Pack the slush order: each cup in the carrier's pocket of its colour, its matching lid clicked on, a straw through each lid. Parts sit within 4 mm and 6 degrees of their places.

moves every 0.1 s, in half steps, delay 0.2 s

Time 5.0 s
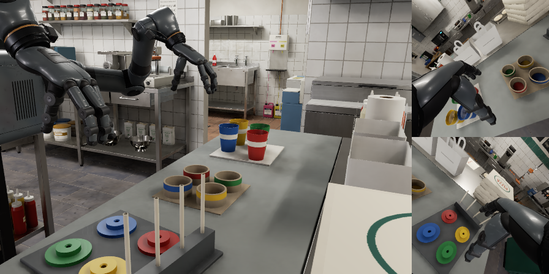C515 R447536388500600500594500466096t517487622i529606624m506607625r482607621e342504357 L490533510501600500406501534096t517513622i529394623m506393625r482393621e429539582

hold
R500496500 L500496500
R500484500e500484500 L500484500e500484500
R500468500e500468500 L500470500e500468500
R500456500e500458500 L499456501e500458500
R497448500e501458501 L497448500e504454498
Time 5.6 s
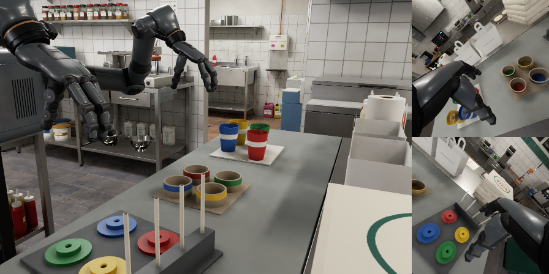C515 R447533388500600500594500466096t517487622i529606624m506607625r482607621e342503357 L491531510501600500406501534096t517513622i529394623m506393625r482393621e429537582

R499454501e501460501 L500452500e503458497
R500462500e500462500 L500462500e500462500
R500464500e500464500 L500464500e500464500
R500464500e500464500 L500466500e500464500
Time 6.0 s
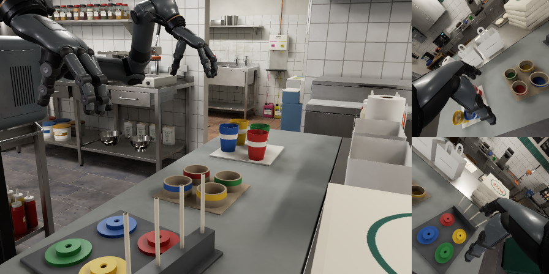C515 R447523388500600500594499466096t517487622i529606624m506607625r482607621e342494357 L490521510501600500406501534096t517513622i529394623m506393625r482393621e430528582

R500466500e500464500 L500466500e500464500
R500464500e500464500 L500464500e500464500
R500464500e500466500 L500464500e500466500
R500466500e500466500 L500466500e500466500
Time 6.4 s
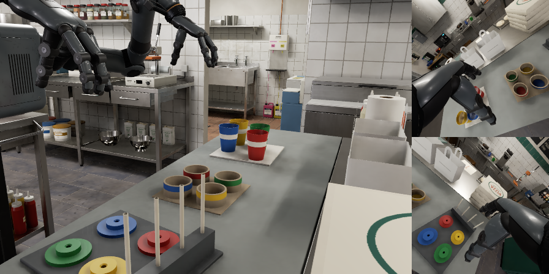C515 R447516388500600500594500466096t517487622i529606624m506607625r482607621e342486357 L490514510501600500406501534096t517513622i529394623m506393625r482393621e430520582

R500466500e500466500 L500466500e500466500
R500472500e499468499 L500472500e496470502
Re499474499 Le495480503
hold
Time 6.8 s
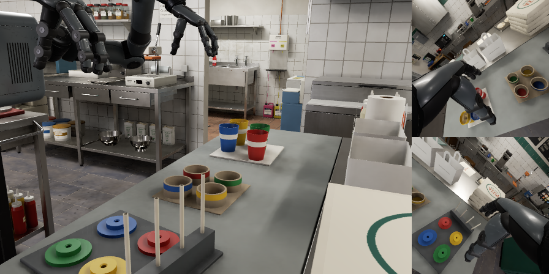C515 R447509388500600500594500466096t517487622i529606624m506607625r482607621e342479357 L490506510501600500406501534096t517513622i529394623m506393625r482393621e430512582

R500500500 L500500500
R500498500 L500498500
hold
hold
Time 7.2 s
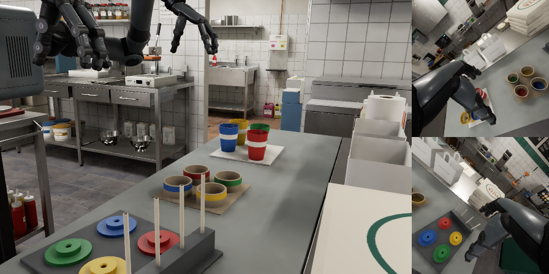C515 R447507388500600500594500466096t517487622i529606623m506607625r482607621e342476357 L490505510501600500406501534096t517513622i529394623m506393625r482393621e429510582

hold
Lr501516502
Lr504543493
Lr505562466
Lr503547449
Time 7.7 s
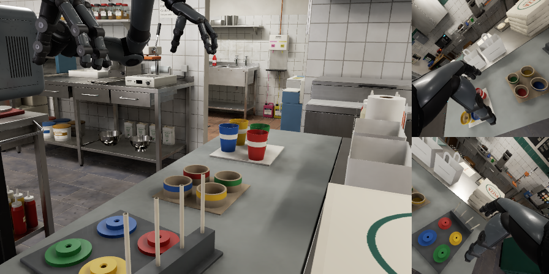C515 R447507388500600500594500466096t517487622i529606623m506607625r482607621e342476357 L490504510501600500406501534096t517513622i529394623m506393625r482397622e429510582

Lr501522459
hold
Lr500501493
L500500500t500499501i500501501m500502500r500499495
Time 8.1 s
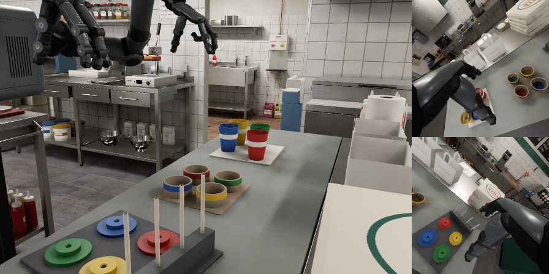C515 R447507388500600500594500466096t517487622i529606623m506607625r482607621e342476357 L490505510501600500406501534096t517513622i529394623m506393625r487460575e429510582

L505508507t500495501i500504501m500505500r500499496
L509518514500502500500i500504501m500505500
L519534527500504500500t500496501i500503501m500504500
L528548538500504500500
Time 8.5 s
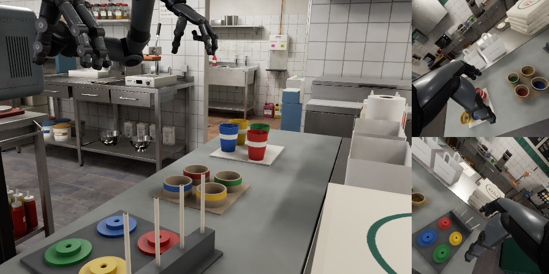C515 R447507388500600500594500466096t517487622i529606623m506607625r482607621e342476357 L491506511501600500406501535096t517510623i529397624m506396625r487460567e428510582

L535562548500506500500
L540570554500508500500
L542576559500508500500
L542576559500506500500
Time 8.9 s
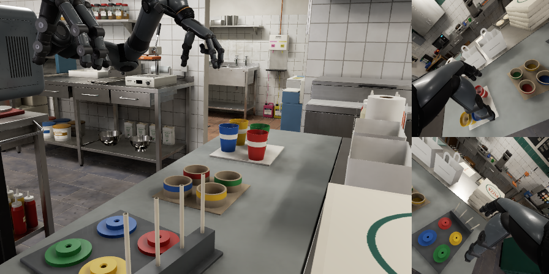C515 R447507388500600500594500466096t517487622i529606623m506607625r482607621e342476357 L497517520501600500408501539092t517507623i529399625m506399625r487460567e423516586

L542576559500506500500
L542576559500508500500
L542576559500508500500
L543576557500506500500
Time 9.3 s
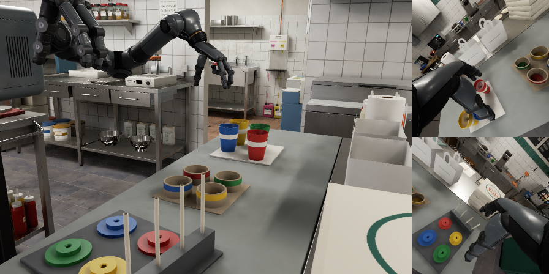C515 R447507388500600500594500466096t517487622i529606623m506607625r482607621e342476357 L507534533500600500410500544092t517507623i529399625m506399625r487460567e417522588

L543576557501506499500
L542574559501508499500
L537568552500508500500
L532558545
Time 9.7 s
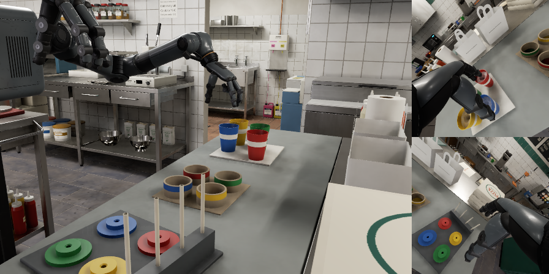C515 R447507388500600500594499466096t517487622i529606623m506607625r482607621e342476357 L516550546500600500413500549092t517507623i529399625m506399625r487460567e415527587

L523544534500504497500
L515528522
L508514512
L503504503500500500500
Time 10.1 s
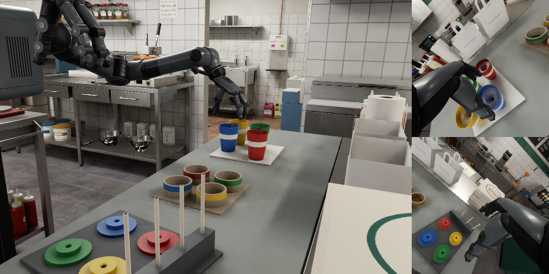C515 R447507388500600500594500466096t517487622i529606623m506607625r482607621e342476357 L522561554500600500415500552092t517507623i529399625m506399625r487460567e416529585

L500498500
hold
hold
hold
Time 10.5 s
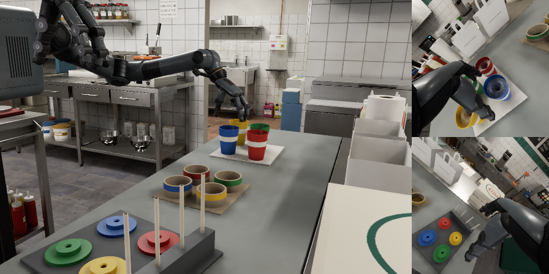C515 R447507388500600500594500466096t517487622i529606623m506607625r482607621e342476357 L523563556500600500415500552092t517507623i529399625m506399625r487460567e417530584

L498500493501484501500
L499502486501468501500
L499502480500462500500
L499500480500464500500
L498500482500464500500
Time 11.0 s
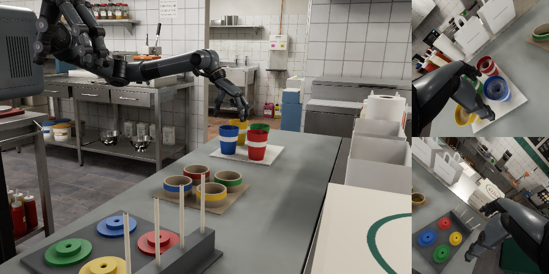C515 R447507388500600500594500466096t517487622i529606623m506607625r482607621e342476357 L523563554500600500409500542092t517507623i529399625m506399625r487460567e416530584

L499500483500462500500
L499502483501462499500
L501500484501466499500
L499498489500480500500
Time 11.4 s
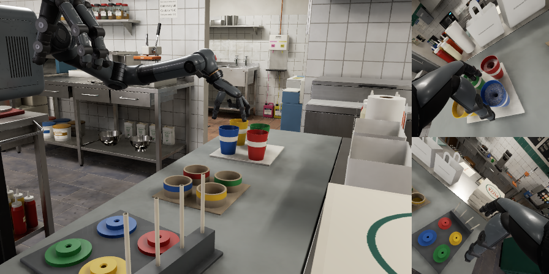C515 R447507388500600500594500466096t517487622i529606623m506607625r482607621e342476357 L523563550500600500401500515092t517507623i529399625m506399625r487460567e415533583

hold
hold
L500500500500500500500
hold
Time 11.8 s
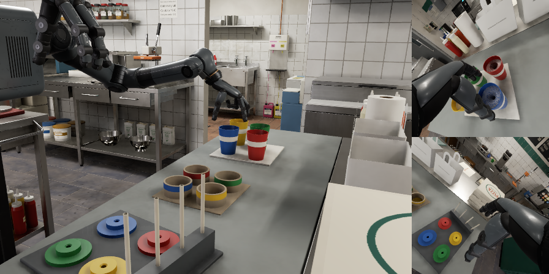C515 R447507388500600500594500466096t517487622i529606623m506607625r482607621e342476357 L523563548500600500400500499092t517507623i529399625m506399625r487460567e416535581

L500502500t500496500i500502500m500503500
L499514501t500494500i500504500m500505500
L497528500i500504500m500505500
L497540500t500495500i500503500m500505500
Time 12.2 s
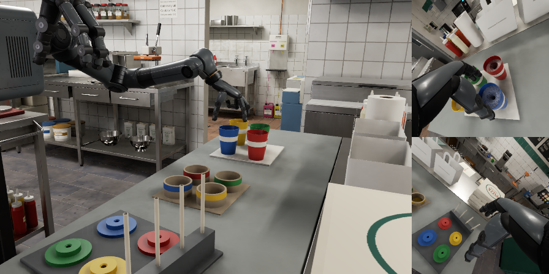C515 R447507388500600500594500466096t517487622i529606623m506607625r482607621e342476357 L523563548500600500400500499088t517505624i528401625m506401625r487460567e416535581

L499544501t500494500i500503500m500505500
L499538501t499494500i500503500m500505500
L500526500t499495500i500503500m500505500
L500512500t499500500i500503499m500505500
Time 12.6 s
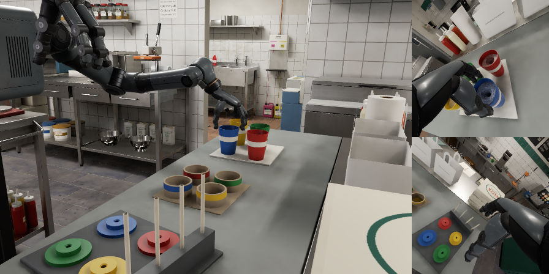C515 R447507388500600500594500466096t517487622i529606623m506607625r482607621e342476357 L522571548500600500400500499077t517499624i528405625m506406624r487460567e415538580

Lt500501500i500503499m500505500
Li500504500m500505500
L499500499i499506500m500501500
Li499506500m500499500
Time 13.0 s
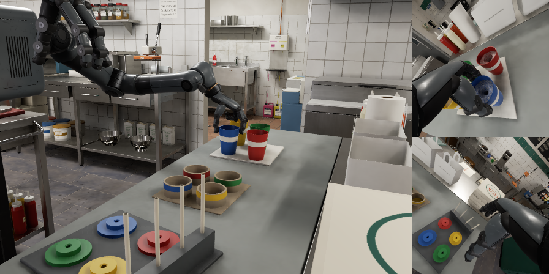C515 R447507388500600500594500466096t517487622i529606623m506607625r482607621e342476357 L522574548500600500400500499069t516497624i528410624m506413625r487460567e414539580

Li500505500
Lt500497500i500501500m500502500
Lt501491500i500502500m500504499r500500498
Lt501487500i500505500m500506499r500500497
Lt501487500m500505499r500500497
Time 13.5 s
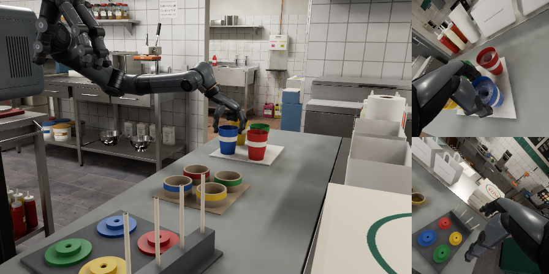C515 R447507388500600500594500466096t517487622i529606623m506607625r482607621e342476357 L522574548500600500400500499067t516497623i527414625m506413625r487460567e414539580

L500496500t501487500i499508500m500507500r500500497
L500486500r500500497
L500470497r500500497
L495452485500506500500r500500497
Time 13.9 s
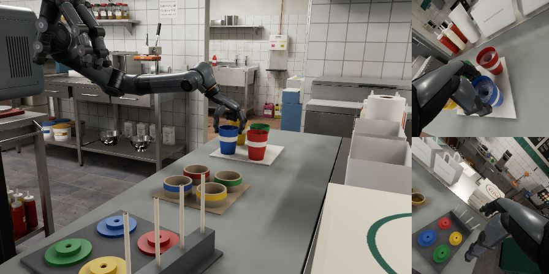C515 R447507388500600500594500466096t517487622i529606623m506607625r482607621e342476357 L522574548500600500400500499064t517495623i527414624m506415624r487459563e414539580

L485444468500514500500
L473450443500520500500t500487500r500499497
L461462420500524500500
L458478409500526500500
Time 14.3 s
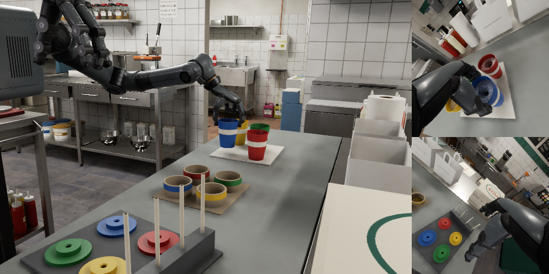C515 R447507388500600500594500466096t517487622i529606623m506607625r482607621e342476357 L521566545500600500400500504063t517495623i527415625m506416625r487459560e415537581

L456492405499526501500r500499499
L456498402499526501500
L458498406500526500500e513504485
L456500405500526500500
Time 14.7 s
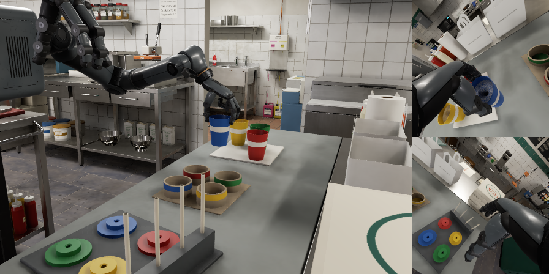C515 R447507388500600500594500466096t517487622i529606623m506607625r482607621e342476357 L513561529501600500402500520063t516495623i527415625m506416625r487458557e416537580

L456498405499524501500
L456498405499524501500
L456498405500526500500
L456500405500526500500
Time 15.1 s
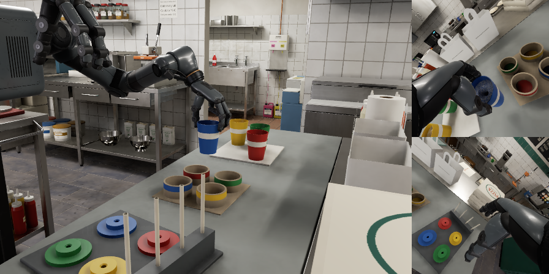C515 R447507388500600500594500466096t517487622i529606623m506607625r482607621e342476357 L503561505500600500409500541063t516495623i527415625m506416625r486458557e419539575

L456498405499526501500
L456498405499526501500
L456498408499524499500
L461500417499522499500
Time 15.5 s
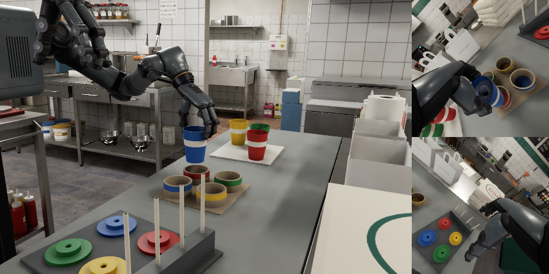C515 R447507388500600500594500466096t517487622i529606623m506607625r482607621e342476357 L494561484500600501418500558063t516495623i527415625m506416625r486458557e424541568

L468500431499518501500
L476498449499514501500
L484498467500510500500
L492500485
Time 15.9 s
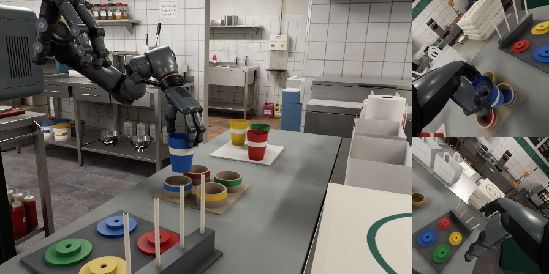C515 R447507388500600500594500466096t517487622i529606623m506607625r482607621e342476357 L486561466500600500429500570063t516495623i527415625m506416625r486458557e429543558

L498498496t502487500
hold
hold
L501510501
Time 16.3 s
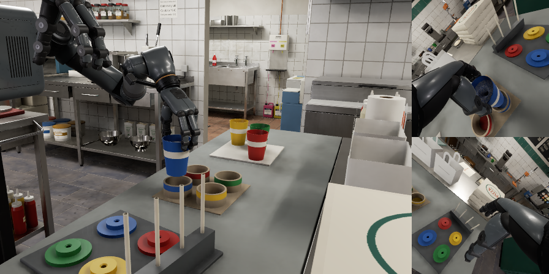C515 R447507388500600500594500466096t517487622i529606623m506607625r482607621e342476357 L484561461500600501432500573063t516495623i527415625m506416625r486458557e430543556

L504524501
L503540500
L503548500
L501544501
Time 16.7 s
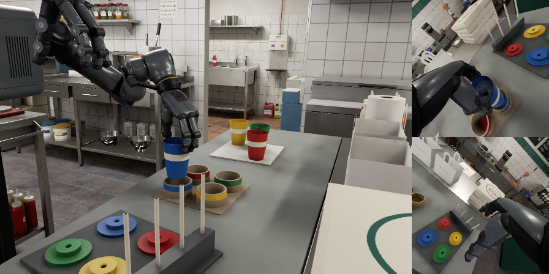C515 R447507388500600500594500466096t517487622i529606623m506607625r482607621e342476357 L484563462500600501432500573063t517495623i527415625m506416625r486458557e429544556

L499534501
L497524500
L499518499
L500508500
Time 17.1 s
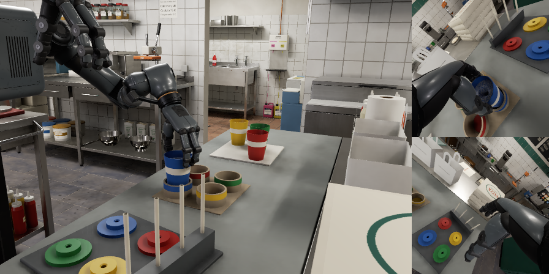C515 R447507388500600500594500466096t517487622i529606623m506607625r482607621e342476357 L485572462500600501432500573063t517495623i527415625m506416625r486458557e426546556

hold
hold
L500500500t500493500i500504500m500503499
Lt501500500i500501500m500501500
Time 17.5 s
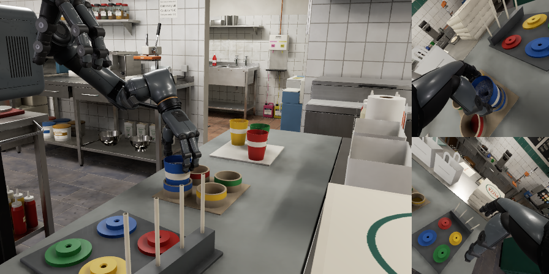C515 R447507388500600500594500466096t517487622i529606623m506607625r482607621e342476357 L484576461500600501432500573063t517495623i527415625m506416625r486458557e426547556

Lt500501500i500499500m500499500
L500498500t500501500i500498500m500498500
Lt500501500i500497500m500497500
Lt500502500i500497500m500497500
Lt500508500i501492500m500490500r500501504
Lt500512499i501488500m500486500r500501505
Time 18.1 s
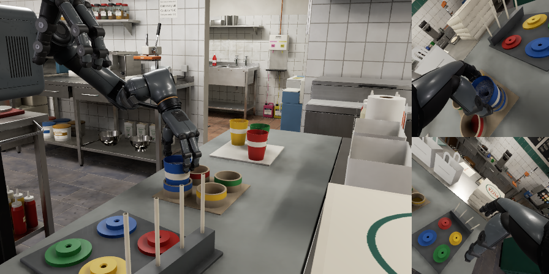C515 R447507388500600500594500466096t517487622i529606623m506607625r482607621e342476357 L484575461500600501432500573068t517497623i527412625m506414625r486458557e426547556

Lt500509500r500501505
Lt500503500r500501505
Lr500501505
hold
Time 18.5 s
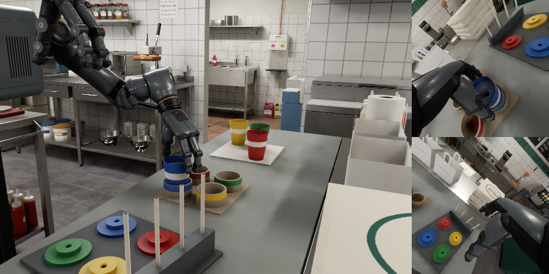C515 R447507388500600500594500466096t517487622i529606623m506607625r482607621e342476357 L484575461500600501432500573092t517509623i528400625m506401625r487459562e426547556

hold
hold
L500498500
L500496500
L500488500
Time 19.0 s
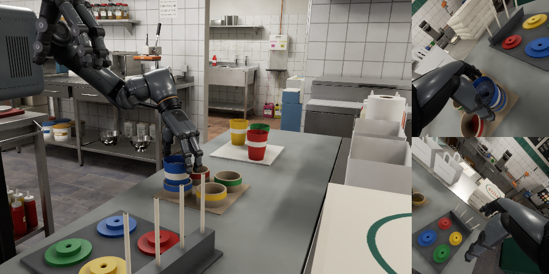C515 R447507388500600500594500466096t517487622i529606623m506607625r482607621e342476357 L484575461500600501432500573092t517508623i529399625m506399625r487460566e426547556

L499478501
L505466507500498500500
L512456519500494500500
L526458540500488500500
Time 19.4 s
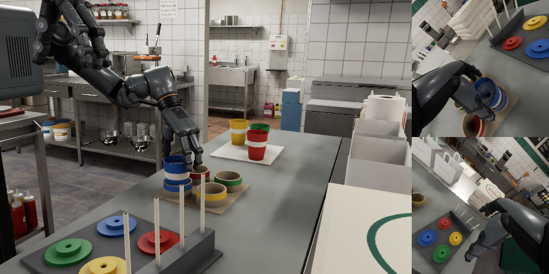C515 R447507388500600500594500466096t517487622i529606623m506607625r482607621e342476357 L484573462500600501432500573093t517508623i529399625m506399625r487460566e426546556

L545470561500484500500
L555486576499480501500
L560496586500478500500
L562500587500478500500
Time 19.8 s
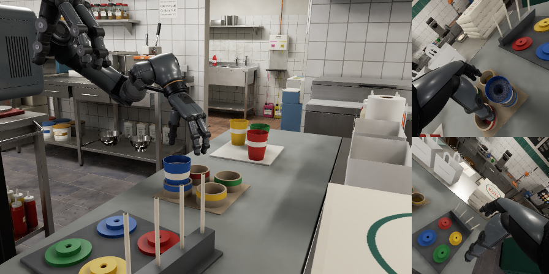C515 R447507388500600500594500466096t517487622i529606623m506607625r482607621e342476357 L490565469500600500426500567093t517508623i529399625m506399625r487460566e427543560

L562498587500478500500
L560498586500478500500e496482529
L561500584501478499500
L563500586501478499500
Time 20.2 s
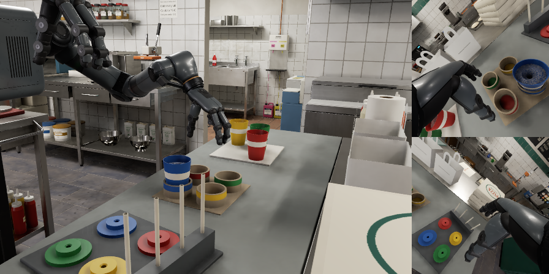C515 R447507388500600500594500466096t517487622i529606623m506607625r482607621e342476357 L503564488500600500416500554093t517508623i529399625m506399625r487460566e425541566

L559500584500478500500
L559498584500478500500
L562498587501478499500
L561498584501478499500
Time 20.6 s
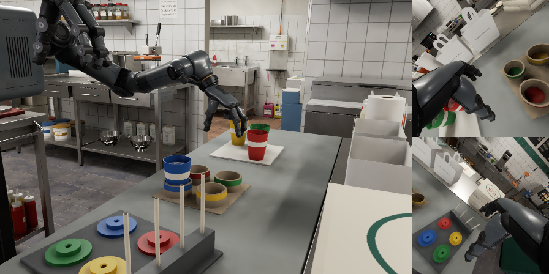C515 R447507388500600500594500466096t517487622i529606623m506607625r482607621e342476357 L515564504500600500409500542093t517508623i529399625m506399625r487460566e425537571

L561498584500478500500
L560498583500478500500
L560498586501478499500
L560498586501478499500
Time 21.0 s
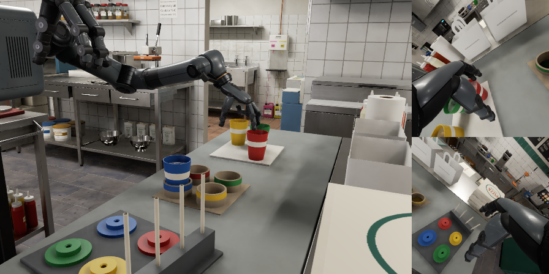C515 R447507388500600500594499466096t517487622i529606623m506607625r482607621e342476357 L528564523500600500404500526093t517508623i529399625m506399625r487460566e427534571

L560498586501478499500
L557500577501480499500
L549500568501482499500
L538498553501486499500
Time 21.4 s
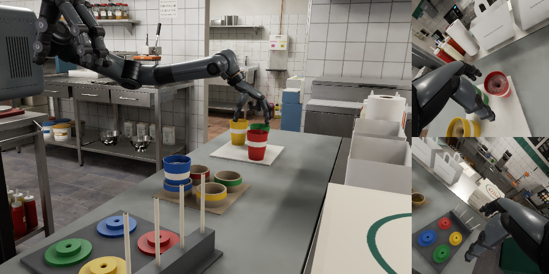C515 R447507388501600500594499466096t517487622i529606623m506607625r482607621e342476357 L543563544499600499400499508093t517508623i529399625m506399625r487460566e433530568

L526498537501490499500
L515498519501494499500
L506498508
hold
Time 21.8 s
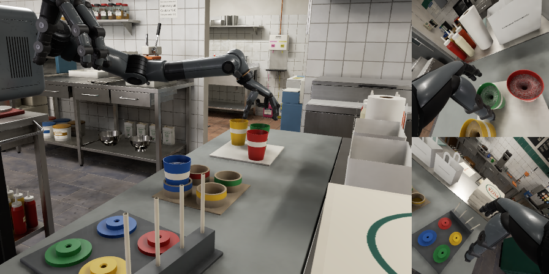C515 R447507388500600500594500466096t517487622i529606623m506607625r482607621e342476357 L551563557499600499400499497093t517508623i529399625m506399625r487460566e438525563

hold
hold
L499514499t500493500i499506500m500505500
L496528496
L494540497m500505500
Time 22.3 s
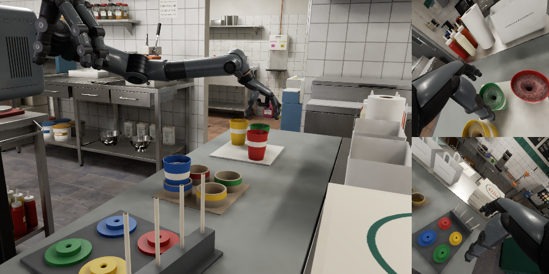C515 R447507388500600500594500466096t517487622i529606623m506607625r482607621e342476357 L552563558500600500400500496093t517508623i529399625m506399625r487460566e439524563

L496544499t500495500i500505500m500505500
L497540500t500494500i500505500m500505500
L500524500t500493500i500505500m500505500
L500512500t500494500i500505500m500505500
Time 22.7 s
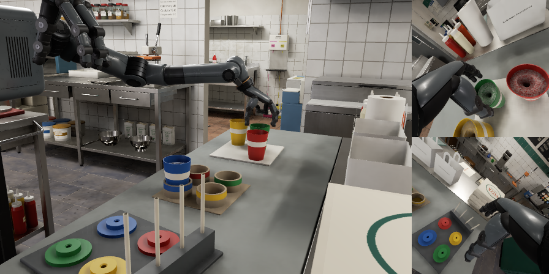C515 R447507388500600500594500466096t517487622i529606623m506607625r482607621e342476357 L551571557500600500400500496078t517500623i528406625m506405625r487460566e437527562

Lt500499500i500505500m500505500
Li500501500m500505500
Lm500505500
Lt500496500i500502500m500500499
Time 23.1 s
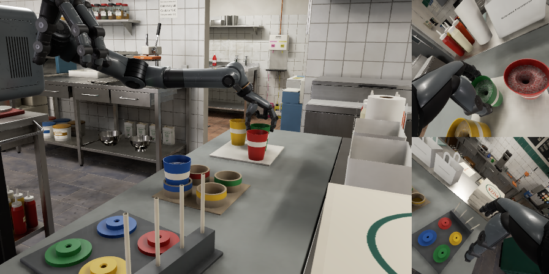C515 R447507388500600500594500466096t517487622i529606623m506607625r482607621e342476357 L551574557500600500400500496067t517495623i527411625m506411625r487460566e437528561

Lt500491500i500504500m500502499r500500499
Lt500486500i500506500m500504499r500500497
Lt500486500i500507500m500506500
Li499508500m500507500r500500497
Lt501487500r500500497
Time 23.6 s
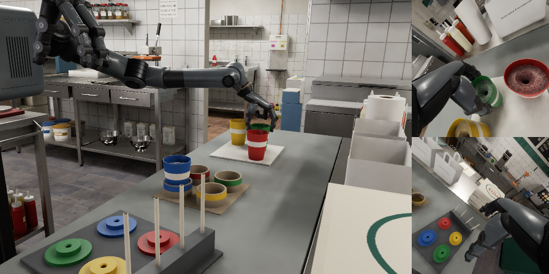C515 R447507388500600500594500466096t517487622i529606623m506607625r482607621e342476357 L551575557500600500400500496065t517494623i527412625m506413624r487460565e437528561

L500498500r500500497
L500484500r500500497
L500468500
L500442497500506500500t502487500r500499497
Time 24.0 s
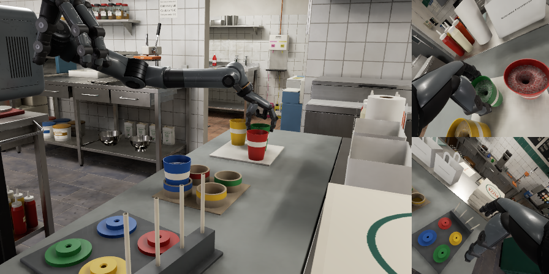C515 R447507388500600500594500466096t517487622i529606623m506607625r482607621e342476357 L551574557500600500400500496064t516493624i527413625m506413625r487460561e437528561

L498422493500512500500e504470517
L498402487500514500500e505460518
L495396479500516500500r500499499
L491396462500518500500
